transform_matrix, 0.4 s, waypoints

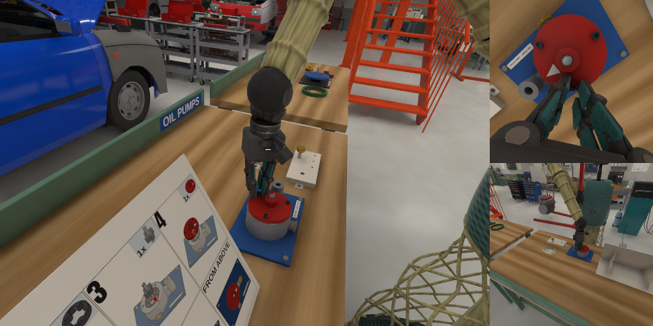R 645 -73 91, 0 0 -100, 91 41 0, 16. Base. Camera 633 422 477, 8 -83 -55, -99 -14 8
matrix: -0.409 0.913 -0.001 0.645 0.913 0.409 0.000 -0.073 0.001 -0.001 -1.000 0.091; gripper: 0.016
base: 0.000 0.000 0.000

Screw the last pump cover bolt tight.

matrix: -0.974 0.226 -0.007 0.652 0.226 0.974 0.005 -0.064 0.008 0.003 -1.000 0.092
